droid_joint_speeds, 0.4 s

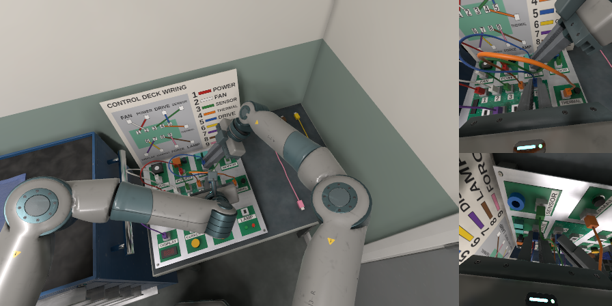R joints 98 29 -115 63 -32 68 92, 720 -125 69, -16 63 -76, -97 -24 0, 15. L joints 104 -11 -113 93 -118 86 123, 650 -136 70, 69 17 -71, 24 -97 1, 11. Torso joints 589. Base. Camera 335 -225 805, 49 2 -87, -4 -100 -5

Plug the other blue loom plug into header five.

[-0.04, -0.01, 0.00, -0.03, 0.00, 0.00, -0.03, 1.00, -0.04, -0.01, -0.02, -0.02, -0.03, -0.01, 0.01, 1.00, -0.001, 0.000, 0.000, 0.000]
